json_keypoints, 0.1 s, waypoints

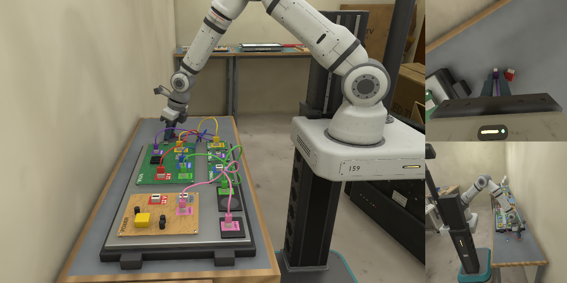R -195 -564 22, -15 -29 -94, -90 43 1, 13. Base. Camera 873 -448 468, -91 4 -41, 5 100 -1
{"arm": {"points": [-176.3, -529.1, 135.2, -179.8, -571.4, 21.7, -209.3, -557.1, 22.0]}, "base": [0.0, 0.0, 0.000]}

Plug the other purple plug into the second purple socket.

{"arm": {"points": [-177.0, -530.3, 130.0, -185.5, -569.8, 16.6, -203.7, -561.1, 16.7]}}
